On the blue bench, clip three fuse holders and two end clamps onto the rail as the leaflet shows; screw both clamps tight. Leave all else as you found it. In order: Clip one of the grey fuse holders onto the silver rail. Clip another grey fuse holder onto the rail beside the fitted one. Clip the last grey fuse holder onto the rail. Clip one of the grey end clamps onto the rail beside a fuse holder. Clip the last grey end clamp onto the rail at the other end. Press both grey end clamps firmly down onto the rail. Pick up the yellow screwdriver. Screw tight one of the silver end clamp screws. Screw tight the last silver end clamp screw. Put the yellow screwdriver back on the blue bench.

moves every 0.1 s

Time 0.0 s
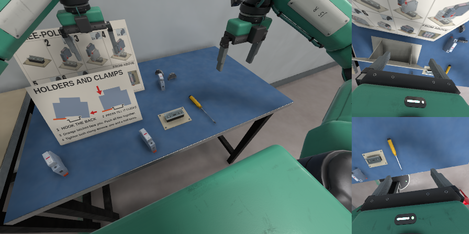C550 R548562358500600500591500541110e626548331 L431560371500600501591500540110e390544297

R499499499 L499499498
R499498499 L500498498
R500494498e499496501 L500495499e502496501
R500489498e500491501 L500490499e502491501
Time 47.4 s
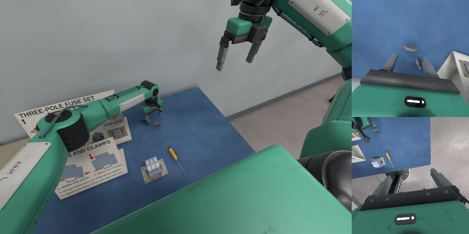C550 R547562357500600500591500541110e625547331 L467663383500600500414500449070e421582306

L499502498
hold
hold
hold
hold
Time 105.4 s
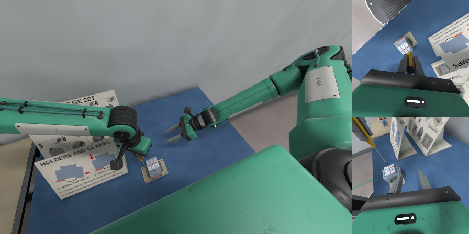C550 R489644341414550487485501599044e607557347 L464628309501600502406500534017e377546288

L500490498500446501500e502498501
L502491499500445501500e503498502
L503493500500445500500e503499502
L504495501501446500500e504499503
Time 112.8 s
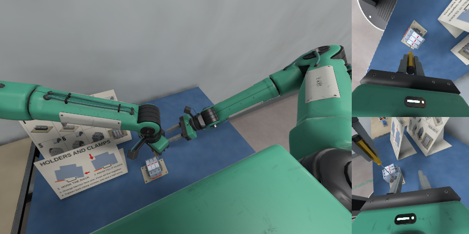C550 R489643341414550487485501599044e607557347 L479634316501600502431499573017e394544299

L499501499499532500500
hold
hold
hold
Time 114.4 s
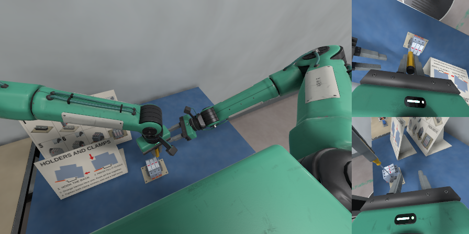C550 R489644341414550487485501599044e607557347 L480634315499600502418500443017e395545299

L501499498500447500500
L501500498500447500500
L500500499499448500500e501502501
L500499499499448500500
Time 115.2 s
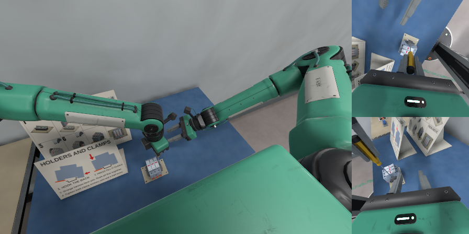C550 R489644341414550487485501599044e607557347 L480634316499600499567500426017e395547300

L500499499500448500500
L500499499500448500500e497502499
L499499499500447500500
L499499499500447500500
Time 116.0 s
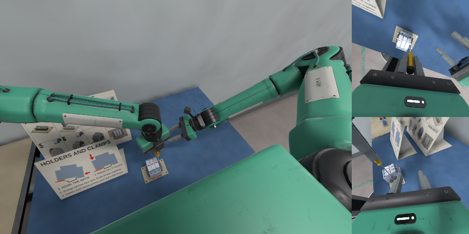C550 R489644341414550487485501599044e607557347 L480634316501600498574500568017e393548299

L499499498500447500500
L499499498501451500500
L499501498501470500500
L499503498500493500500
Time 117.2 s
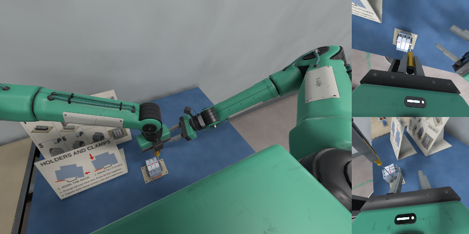C550 R489644341414550487485501599044e607557347 L480634316500600499587500550017e394547299

L500503499500523499500
L500503499499545499500
L500503498499553499500
L500503498500554499500e502501501
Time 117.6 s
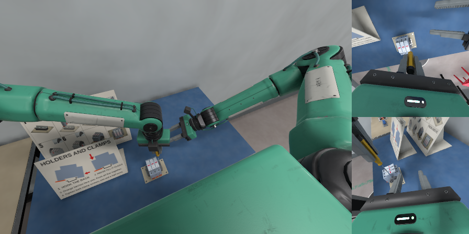C550 R489644341414550487485501599044e607557347 L480634316500600498600500490017e394548299

L500503497500554499500
L500503497499554499500
L500503497499555499500e502499501
L500503497499554499500
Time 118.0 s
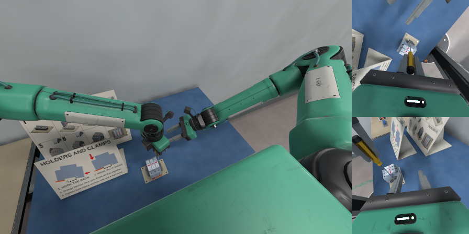C550 R489644341414550487485501599044e607557347 L480634316499600499562500422017e395546300

L500503497499554499500
L500503497499555499500
L500503497499555499500e500500500
L499503497499553500500
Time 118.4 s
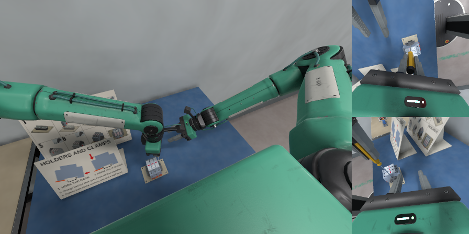C550 R489644341414550487485501599044e607557347 L480634316498600500497500400017e395546300

L499503497499544500500
L499503497499535500500
L499503498499530500500e502500501
L499503498499529500500
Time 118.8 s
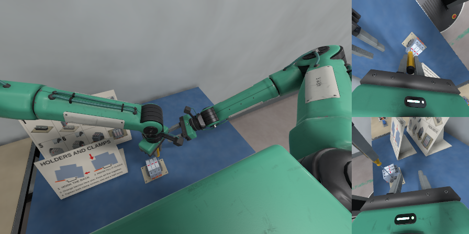C550 R489644341414550487485501599044e607557347 L480634316498600501442500419017e395545300

L499503497499530500500
L498503497500530500500
L498503497499530499500
L498503498499530500500e500501500
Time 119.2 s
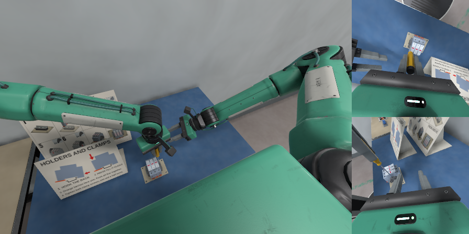C550 R489644341414550487485501599044e607557347 L480634315499600502413500450017e395545299

L499503498499530500500
L499503498499529500500
L499503498499529500500
L499503498500530500500e500500500
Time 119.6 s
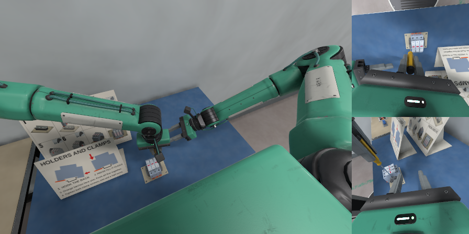C550 R489644341414550487485501599044e607557347 L479634315500600502401500489017e394545299

L499503498500530500500
L499504498499530500500
L498504499499531500500
L498504499500531500500e499501500
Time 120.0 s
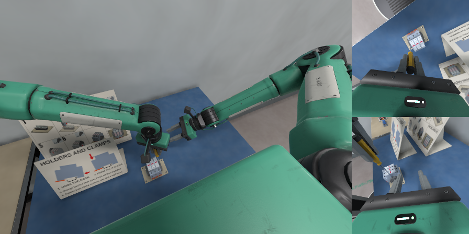C550 R489643341414550487485501599044e607557347 L479634316501600502405500531019e394544299

L499503499500530500500e502500501
L499503498500530500500
L499503499500530500500
L499503499500529500500
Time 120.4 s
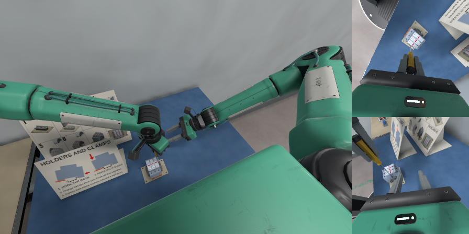C550 R489644341414550487485501599044e606557347 L479635316501600501426500567018e394544299

L499503499500529500500
L498503499500527500500e500500500
L498503499500518500500
L499503499500508500500
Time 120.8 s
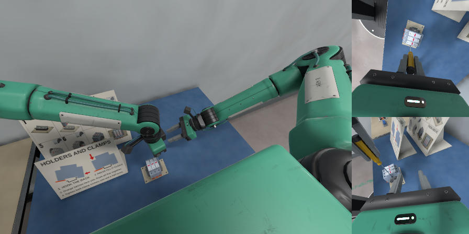C550 R489644341414550487485501599044e606557347 L479635316502600501449500586018e394544299

hold
hold
L499498499
L499494499500500500500
L500487499500489500500
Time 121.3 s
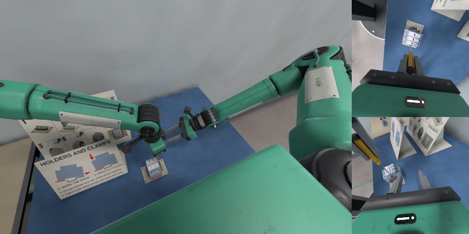C550 R489644341414550487485501599044e607557347 L479634316502600501449500586018e394543299

L501481499500478500500
L501479499500472500500e502487498
L501482499500470501500e503487499
L499494504496464503500e505496502
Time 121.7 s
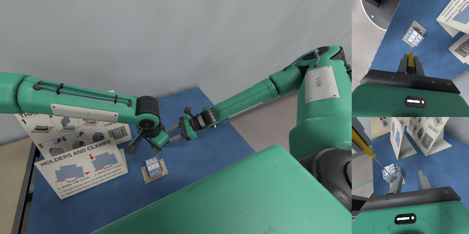C550 R489644341414550487485501599044e607557347 L480626316501600501420500560018e394538298

L497507510492457504500e510507506
L497514513490454503500e507514506
L498515513490453502500e502516504
L498514512490453500500e498520502
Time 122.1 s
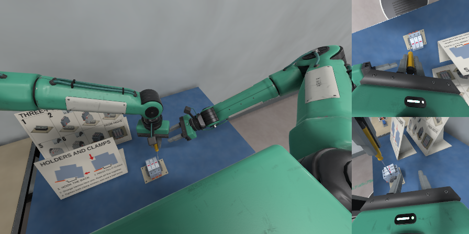C550 R489644341414550487485501599044e606557346 L479631321500599486400500496018e397542300

L499513512490454498500e492521499
L500513514491454496500e487522496
L501514515492453494500e485521494
L501514515493453492500e482517491
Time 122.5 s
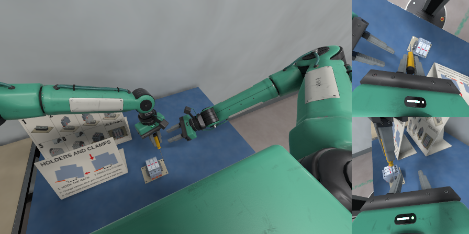C550 R489644341414550487485501599044e607557347 L479637328520596478426500432018e392551298

L502513516494454491500e481518490
L503511517496453490500e481516489
L503509518498454490500e484508490
L506507515499461491500e491502494
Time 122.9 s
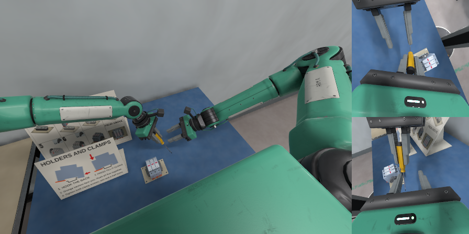C550 R489644341414550487485501599044e607557347 L481643336544590494488500401018e384556294

L509501513500471493500e500496500
L511497509501484496500
L513495506501494499500
L511494502
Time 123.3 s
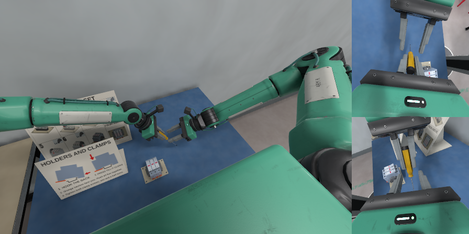C550 R489644341414550487485501599044e607557347 L485643341550586508516500401018e385554295

L509493501
L506495499
L503497499
L501498499
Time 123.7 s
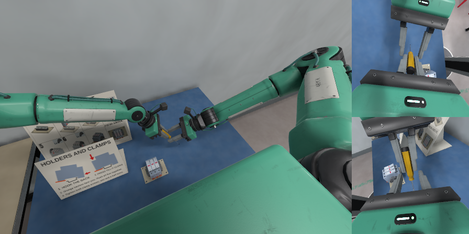C550 R489644341414550487485501599044e607557347 L488641341549587508516500401018e387553296

R499499499501500500460
R499499499501500500460 L500499498
R500499498500500500463
L499499499500500500500
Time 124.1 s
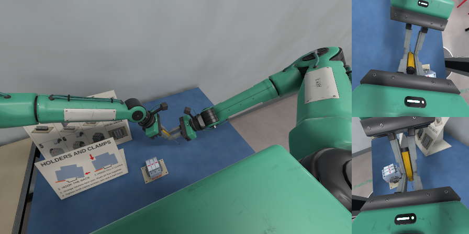C550 R489644341414550487485500599017e607558346 L489641341549587507516500401018e388553296

L499499499
hold
hold
L499499499500500500526
hold
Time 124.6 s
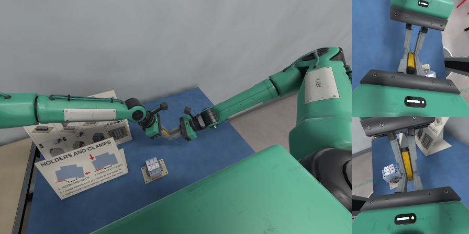C550 R489644341414550487485501599017e607558346 L488641341550587507515499401028e387553296

hold
hold
L498496498
L494489498
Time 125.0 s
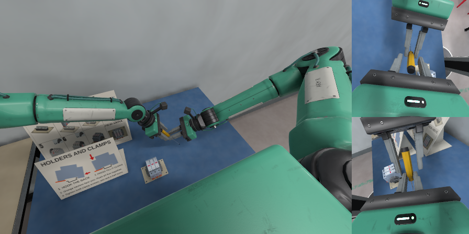C550 R489644341414550487485500599017e607558346 L488640341549587507516499401044e387553296

L490482497
L488479496e489488492
L487477497
L487476497
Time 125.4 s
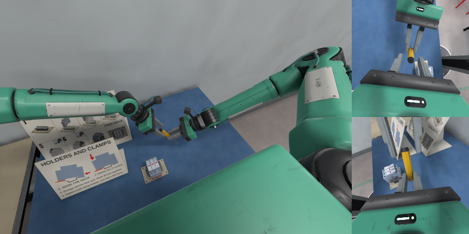C550 R489644341414550487485500599017e607557347 L483631340549587507516500401044e382548292

R500501499500502498500 L487478496
R500504498501505495500 L487481495
R501509496501511490500 L478485487499500505500e489483488
R503515495500519484500e515538487 L462487474498500514500e488466483
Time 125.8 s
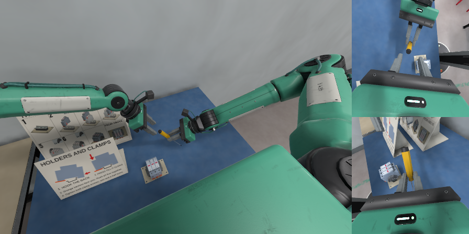C550 R490646340418557494493501600017e610562344 L476624338547588507516499401044e377542287

R506518493499524479500 L450489464497500520500e490460480
R507518493498526478500 L445491461497500522500e491459478
R506519492495526478500 L445493462497500521500e493463478
R506519492493527478500 L448494464496500520500e495468480
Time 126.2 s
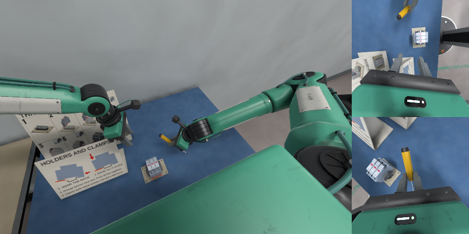C550 R493656338447583519535501594017e607576344 L451619321515599503516501401044e372524277

R507519491491527478500 L458495471496500517500e498476485
R507519489488527479500 L472496480498500512500e499485490
R508518487486526480500 L485497488499500507500e500492495
R507518486484526481500 L494498494
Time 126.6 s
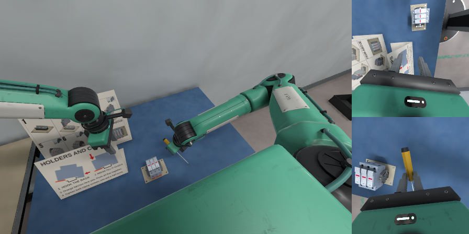C550 R496663334478596518566501575017e591582351 L441618314501600501516500401044e372516272

R506519486484524484500
R505521487486521488500
R503522491490514493500 L500500499
R502523495495506497500
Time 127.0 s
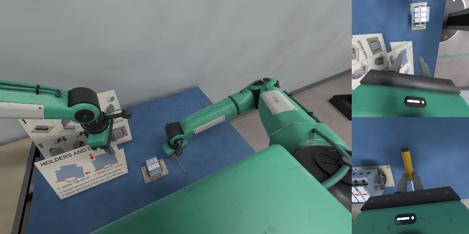C550 R499674329500600500586500551017e582588353 L441618313500600500516500401044e372516272

R501519498
R500512499
R500506499
R500503500
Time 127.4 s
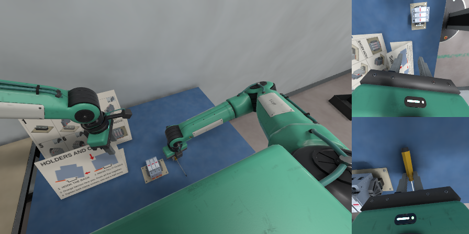C550 R499679329500600500586500551017e581591352 L441618313500600500516500401044e372516272

hold
R500500499
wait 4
R500500499500500500527
hold
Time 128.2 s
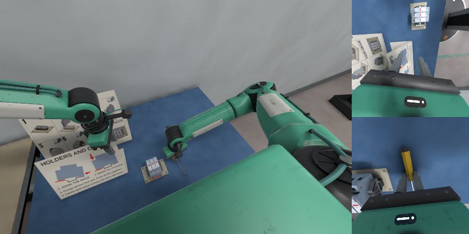C550 R499679329500600500586500551029e581591352 L441618313500600500516500401044e372516272

hold
hold
R500494499
R500485499
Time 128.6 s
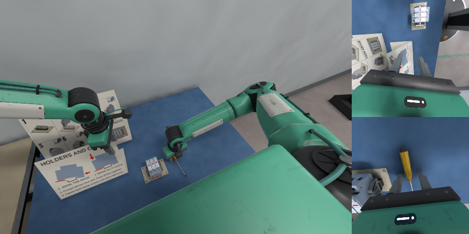C550 R499678329500600500586500551044e581591352 L441618313500600500516500401044e372516272

R500473500500501500506
R500462499
R500455499500500500500
R500451499
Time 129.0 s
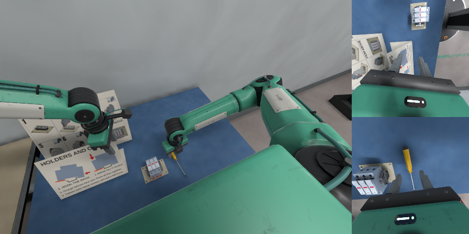C550 R498663329500600500586500551050e583584354 L441618313500600500516500401044e372516272

R500454500
R500461500
R500474499
R500489498
